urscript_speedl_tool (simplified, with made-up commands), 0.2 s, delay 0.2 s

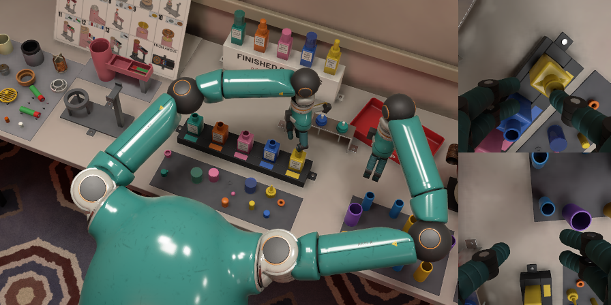R 400 1341 847, -1 100 -1, -40 -1 -91, 47, tips 0 -33 145, 12 31 147, -12 31 147. L 211 1402 962, 2 100 -6, 22 -6 -97, 27, tips 0 23 145, 12 -22 146, -12 -21 146. Base. Camera 1520, 1 84 55, 100 -2 0

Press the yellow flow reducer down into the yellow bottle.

right: speedl(in_tool([0.000, 0.000, 0.000, 0.00, 0.00, 0.00]), a=5)
right: rq_move(159)
right: set_thumb([0.000, 0.000, 0.000])
right: set_index([0.000, 0.000, 0.000])
right: set_middle([0.000, 0.000, 0.000])
left: speedl(in_tool([-0.001, -0.004, 0.047, 0.00, 0.00, 0.00]), a=5)
left: rq_move(200)
left: set_thumb([0.000, 0.000, 0.000])
left: set_index([0.000, 0.000, 0.000])
left: set_middle([0.000, 0.000, 0.000])
set_base([0.000, 0.000, 0.00])
